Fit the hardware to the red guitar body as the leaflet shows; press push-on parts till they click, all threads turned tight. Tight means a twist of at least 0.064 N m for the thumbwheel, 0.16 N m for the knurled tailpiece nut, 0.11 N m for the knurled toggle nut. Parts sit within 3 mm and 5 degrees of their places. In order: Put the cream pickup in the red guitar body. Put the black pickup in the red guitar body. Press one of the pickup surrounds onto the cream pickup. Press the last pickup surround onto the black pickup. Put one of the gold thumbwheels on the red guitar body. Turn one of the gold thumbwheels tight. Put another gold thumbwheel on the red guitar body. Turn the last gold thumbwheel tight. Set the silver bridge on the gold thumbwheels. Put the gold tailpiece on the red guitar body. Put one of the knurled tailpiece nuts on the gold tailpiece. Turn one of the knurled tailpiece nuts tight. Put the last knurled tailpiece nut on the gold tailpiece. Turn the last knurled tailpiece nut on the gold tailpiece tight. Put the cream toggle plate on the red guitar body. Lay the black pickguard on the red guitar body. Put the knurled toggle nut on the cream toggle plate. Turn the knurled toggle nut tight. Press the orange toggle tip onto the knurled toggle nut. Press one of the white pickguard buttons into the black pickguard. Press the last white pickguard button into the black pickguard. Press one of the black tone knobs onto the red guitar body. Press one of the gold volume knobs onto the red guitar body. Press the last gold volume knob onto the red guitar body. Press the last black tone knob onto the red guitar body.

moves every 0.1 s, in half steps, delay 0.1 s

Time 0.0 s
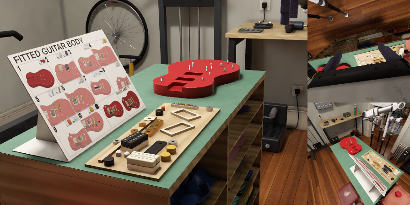C519 R587537503499600499454499411110e584508589

hold
B502502500
B508508500
B515516500
B523525501
B529531501
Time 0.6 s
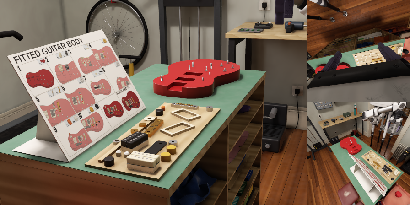C519 R582537501499600499454499411110e580508588

B533536501
B536538501
B537539501
B536538501
B533536501
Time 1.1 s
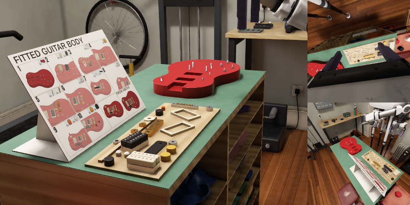C519 R556537492499600499455499411110e555508579

B529531501
B523525501
B516518501
B509509500
hold
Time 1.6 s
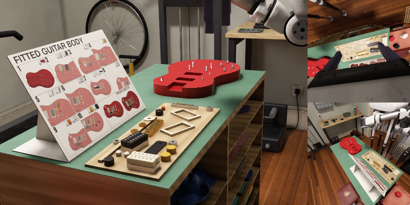C519 R538538484500600500455499411110e535508571

hold
hold
hold
hold
hold
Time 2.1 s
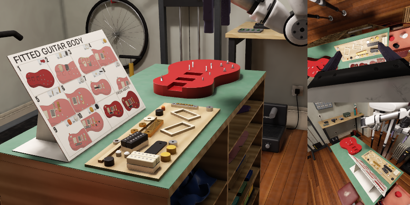C519 R539537485499600499455499411110e535508571

hold
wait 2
R500508500e500508500
R500522500e500522500
R500538500e500538500
R500550500e499546502
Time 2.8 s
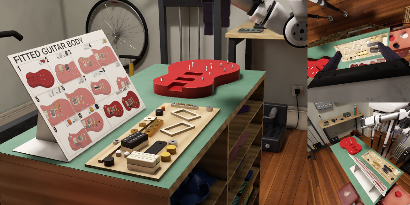C519 R539540485499600499455499411110e535512571

R500552500e499548502
R500552500e499548502
R500548500e499548502
R500544500e500546500
R500544500e500544500
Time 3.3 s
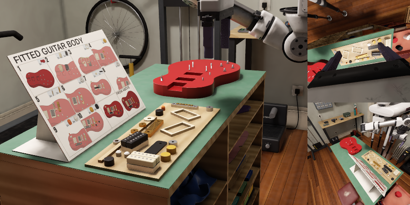C519 R539554485499600499455499411110e535525571

R500542500e500542500
R500538500e500540500
R500528500e502536497
R500516500e502522497
hold
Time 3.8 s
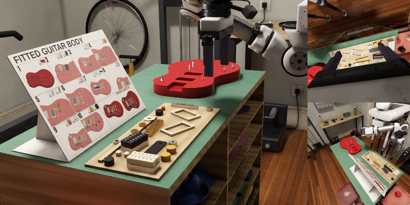C519 R539563485499600499455499411110e535534571

R500500500
hold
hold
R491516495500500500460
R479532488500500500460
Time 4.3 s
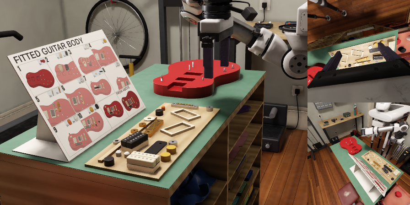C519 R539564485499600499455499411110e535535571

R458542472500500500460
R441542462
R427540454500498500460
R420538451500498500460
R418538450499498502470
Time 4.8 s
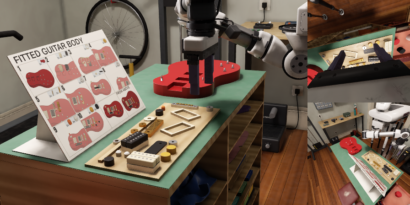C519 R525574476500600500456500410071e530541562

R419538449
R419540449
R419542449
R421550452
R428556457501498503500
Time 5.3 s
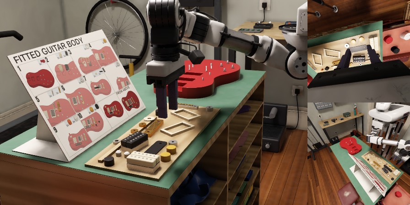C519 R505583464500600499456499410048e529547549

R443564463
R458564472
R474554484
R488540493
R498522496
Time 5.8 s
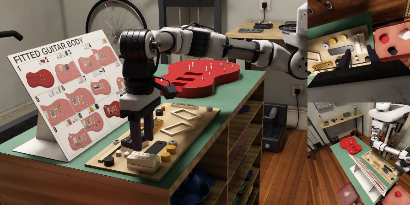C519 R492599456499600500457500410048e528556538

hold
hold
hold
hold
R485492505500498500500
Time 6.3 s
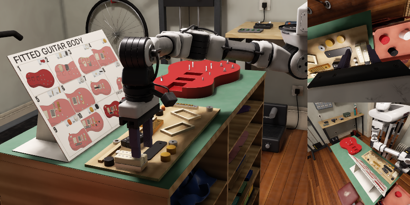C519 R491601456499600500457499410048e528557538

R473488510500496500500
R472496508
R478508505500498500500
R489510503
hold
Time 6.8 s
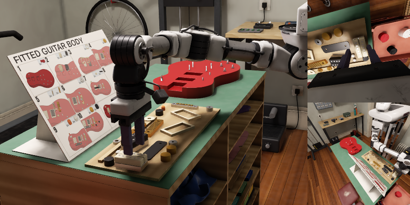C519 R486601457499600500459499409048e528557536

hold
hold
R491512499
R485524498500498500500
R489530498
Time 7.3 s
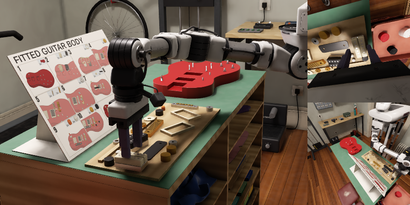C519 R484603457499600500459499409048e528558536

R497524498
R500512500
hold
hold
R500500500500500500480
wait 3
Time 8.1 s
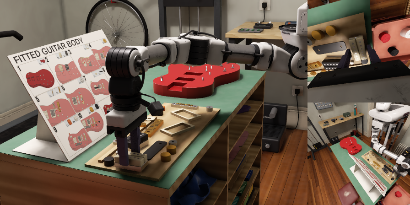C519 R484607457499600500460499409048e527560536

hold
hold
hold
hold
R501480505
R503458514
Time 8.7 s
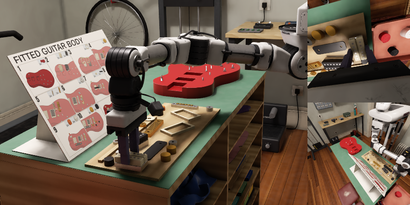C519 R484607457499600500460499409037e527560536

R511442537
R517438564500502500500
R523446586
R527458598
R528470604
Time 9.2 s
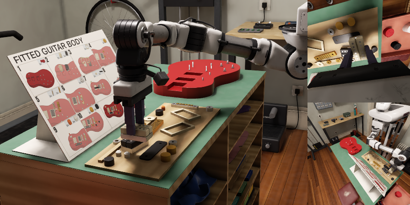C519 R488593472498600499459499409037e527553549

R528474604
R529480606499502497500
R529484606
R528488608
R529490606
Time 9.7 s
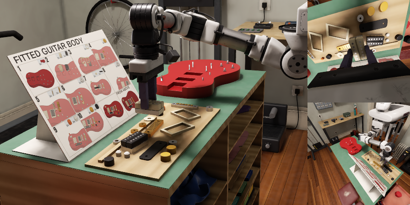C519 R496587502499600499458499409037e532549584

R531492607
R530494609501502498500
R528496608
R528498608
R529500606e573488588
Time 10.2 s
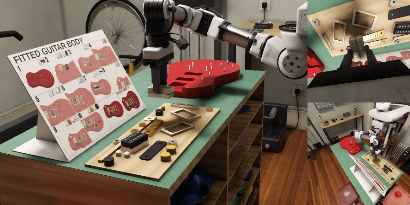C519 R504586531499600500458499409037e544551609

R530502609500502500500e580486584
R529500606e578504580
R529502606e575520573
R528504608e585504565
R529506606e595492560
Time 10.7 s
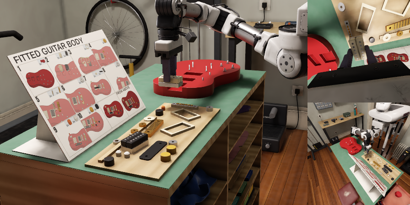C519 R512587559498600500457499410037e566551629

R529506606500502500500e592502553
R529508606e589512547
R527510605e595496536
R527510605e594496531
R530510605e584514527
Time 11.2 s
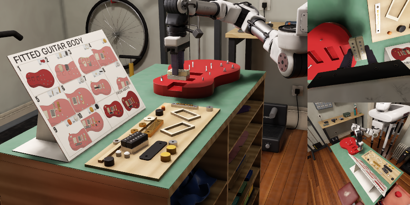C519 R519590584499600500456499410037e586551640

R528514604500502500500e584508520
R525518597e581490509
R523516586
R517516564
R512516542
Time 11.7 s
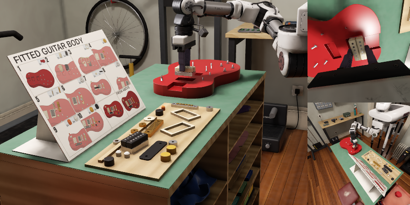C519 R526594609498600500455499411037e607552644

R506510520
R501502505
hold
hold
R496504500501500498500
R492508502
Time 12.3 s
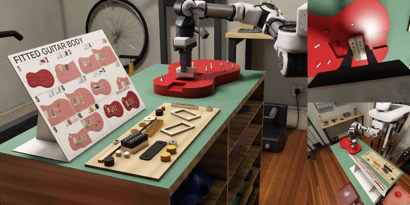C519 R527595613499600500455499411037e610555645

R493508500
R497508501
R500508500
R500510500
R500508500
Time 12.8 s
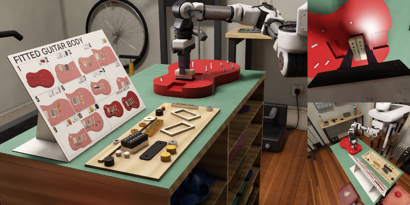C519 R526598614499600500455500411037e609556645

R500506500
R500504500
R500504500
R500504500
hold
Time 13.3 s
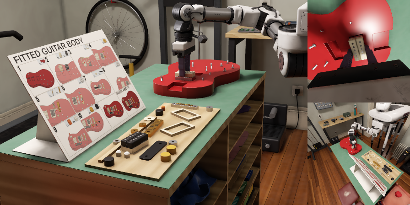C519 R526600614499600500455500411037e609556645

hold
hold
R500502500
R500508500
R500512500
R500512500
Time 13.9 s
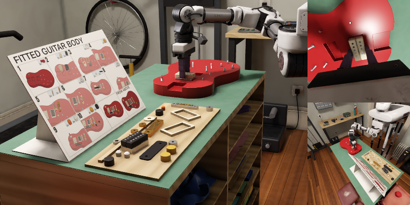C519 R526601614499600500455500411037e609557646

R500510500
R501508498
hold
hold
hold
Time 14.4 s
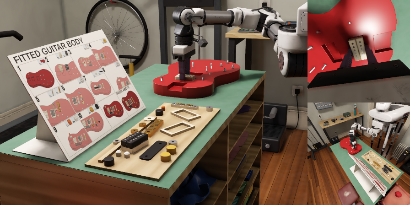C519 R526603614499600501455500411037e610558646

R500502500498500499510
R500502500498500499507
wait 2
R499490497500502500500
R499470495500504500500
R492462474500512500504
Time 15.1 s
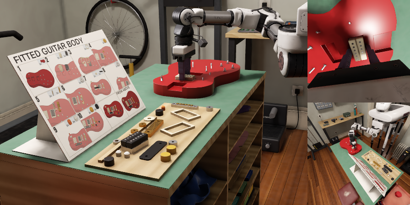C519 R526603613499600500455500411044e609558646

R481468442500524500500
R473480413500532500500
R470488402500536500500
R469492400500538500500e430458472
R468494399498540499500e426460467
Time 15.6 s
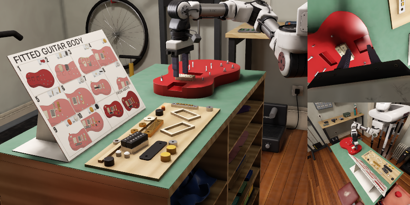C519 R520595595499600501434500425048e595547640

R468496399498540499500e415488470
R468498399500538500500e414500469
R468500399500538500500e412504463
R469500400500538500500e414504457
R469502400499538502500e419494449
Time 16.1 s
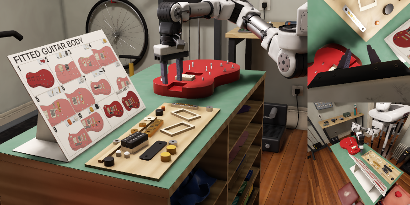C519 R511595568500600500412500453048e572545631

R468502399499538502500e419498444
R468502399499538502500e417510440
R468504399500538500500e424502433
R469504400500538500500e431494425
R470504398499538502500e429510424
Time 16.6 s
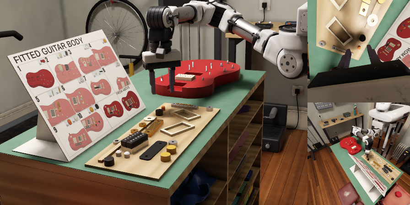C519 R502595541500600500401500486048e551544613

R469506397499538502500e433516422
R467508400500538500500
R468508401502538501500
R469506400501538503500
R468508399499538502500
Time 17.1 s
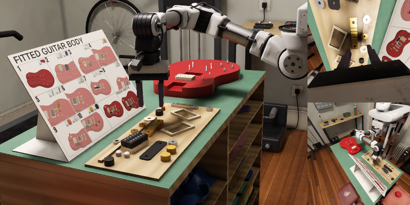C519 R494597514500600501402500521048e536545590

R468510399499538502500
R469512404499538502500
R472514411501534503500
R476516427501528503500
R483518450499520502500
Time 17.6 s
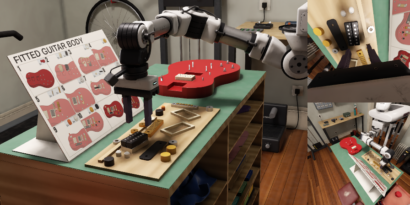C519 R487599491500600500413500550048e529546570

R490514473499512502500
R495506490500506500500
R498500496
R500500500
hold
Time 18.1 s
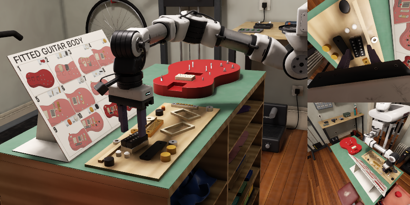C519 R484602483500600500419499559048e528548562

hold
R503512499
R504524500
R503526502
R502518501
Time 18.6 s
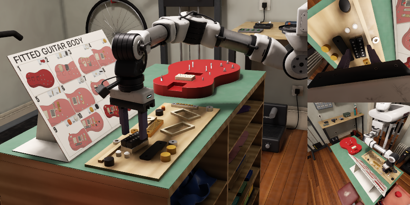C519 R485604483500600500419499559048e528549563

R500510500
hold
hold
R500500500500500500480
hold
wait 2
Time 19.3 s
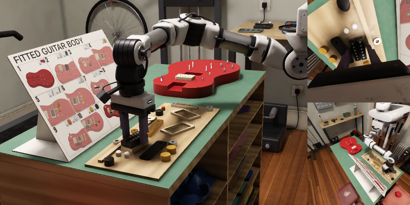C519 R485607483499600500419499559047e527550563

hold
hold
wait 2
R502482508500502500500
R506464520500508500500
R517456550499516502500
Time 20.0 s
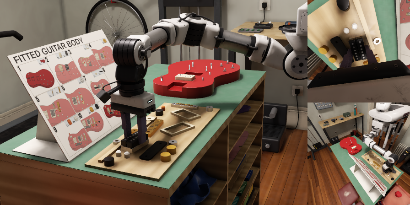C519 R485606484500600500420499559037e528550564

R528460578500522500500e519482584
R532468599500526500500e522496602
R533474604499528497500e530494605
R535478608499528497500e538490603
R538480607501528498500e539508601
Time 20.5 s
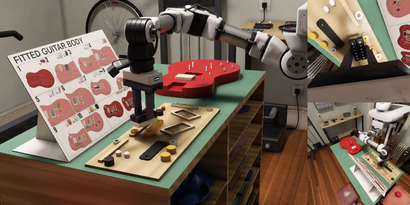C519 R493596507499600499435500576037e536545590

R537484609501530498500e544514597
R535486608501530498500e555504594
R535486608500528500500
R535486608500528500500
R535488608501530498500
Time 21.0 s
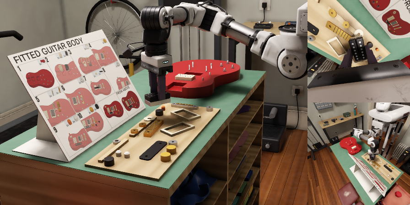C519 R501593532499600500454500589037e547546610

R535490608501530498500
R537490609500528500500
R537492609500528500500
R535492608499528497500
R535494608499528497500e588512551
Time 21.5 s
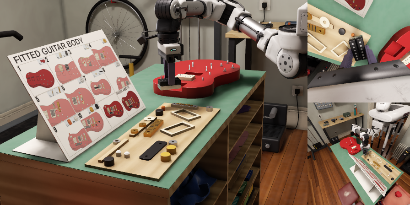C519 R512590564499600500482500598037e574545632

R535496608500528500500e590516545
R535496608502528501500e592508537
R536498606501528498500e596496527
R536500606501528498500e593496521
R535502608500528500500
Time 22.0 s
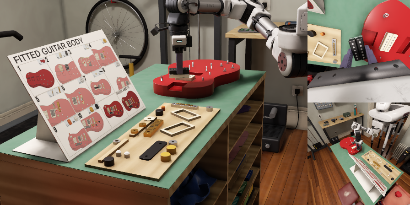C519 R522590592500600500508500600037e599547641

R535504608500528500500
R535508608501528498500
R535510605501528498500
R533518597500528500500
R529524588502524501500
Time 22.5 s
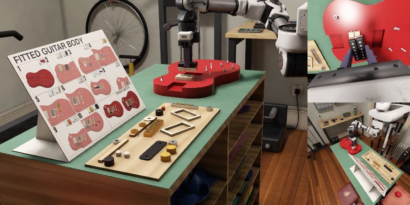C519 R530591618500600500531500595037e615550644

R521528562503518499500
R512526535501512498500
R503518514500506500500
hold
hold
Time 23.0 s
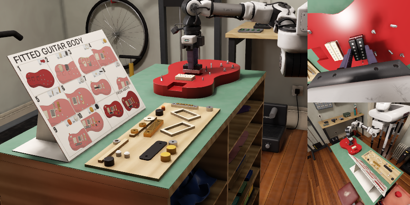C519 R535597632500600500545500590037e624554644

hold
R501502498
R504506498
R504508498
R503506499
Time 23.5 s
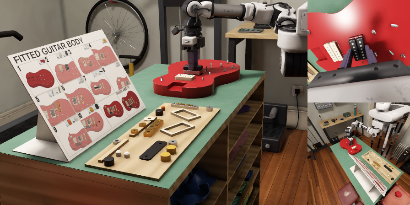C519 R536599632500600500545500590037e624554644

R500506500
R500504500
R500502500
R500500500
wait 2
R500504500
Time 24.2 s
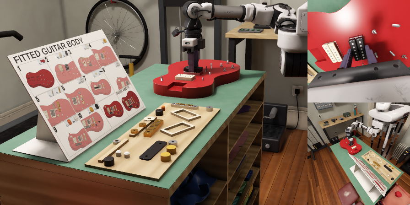C519 R536600632500600500545500590037e624555644

R500508500
R500512500
R500512500
R500510500
R500508500
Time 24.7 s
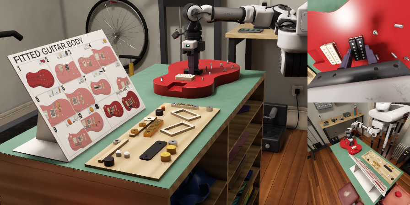C519 R536603632500600500545500590037e624556645

hold
hold
R500500500
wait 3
R500500500500500500510
R500500500500500500507
hold
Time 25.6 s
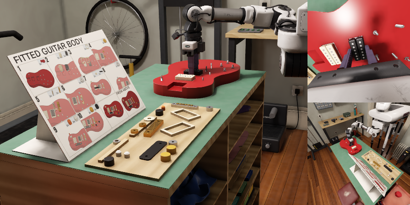C519 R536603632500600500545500590038e624556645

hold
R501492498
R499476495500502500500
R496464479500506500516
R492468444500510500500
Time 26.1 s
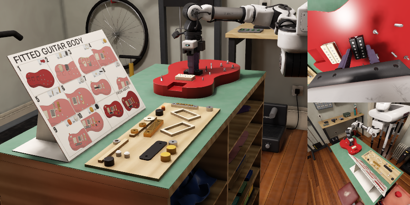C519 R536601631500600500545500589044e624555644

R487480410500512500500
R485490393500514500500
R486496388500516500500
R486502388500516500500
R484504387500516500500
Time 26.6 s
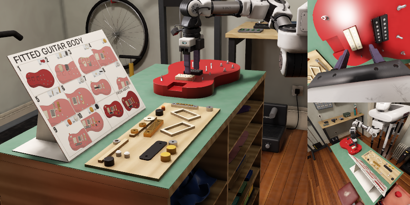C519 R532596609500600501555500583060e616547643

R483506389500516500500e421500495
R485508390498516499500e413510494
R485512390498516499500e409508487
R486512388500516500500e403508479
R484514387499516502500e401504471
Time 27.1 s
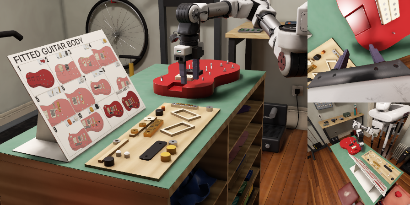C519 R528598580500600501567499574060e595544640

R483514389499516502500e395512465
R485518390500516500500e396510456
R484520395498516499500e405500445
R485522402498514499500e413502443
R488524416499512502500e421524452
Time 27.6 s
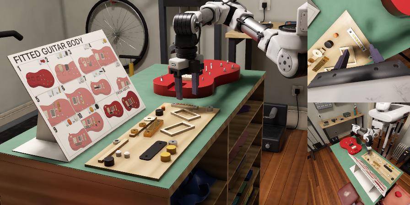C519 R524602550500600501577500564060e568546629

R493526442499510502500e444528466
R495520466
R497510486
hold
hold
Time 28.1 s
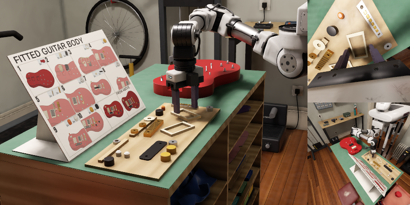C519 R521607536499600500581500558060e555550621

R500508500500502500500
R500518500
R497520501500500500500
R497516501
R500510500
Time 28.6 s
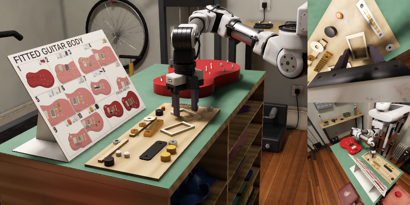C519 R521611537499600500582500558060e554551621

hold
hold
R500500500500500500480
hold
hold
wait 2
